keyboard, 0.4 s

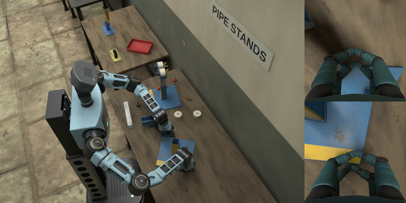R 79 1596 781, 10 99 13, 99 -9 -8, 0, tips 19 -2 127, 19 8 128, -19 -4 123, -19 -11 130. L -26 1598 1038, 18 98 6, 98 -18 -7, 0, tips 19 5 131, 19 -8 130, -19 -3 129, -19 9 131. Base. Camera 2375, -6 77 63, 100 8 0

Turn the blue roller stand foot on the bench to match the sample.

R> d15 w9 k3 q8 l1 thumb 0 1 0 index 0 -1 0 middle 0 -1 -1 ring 0 2 -1 L> a19 r1 s12 q8
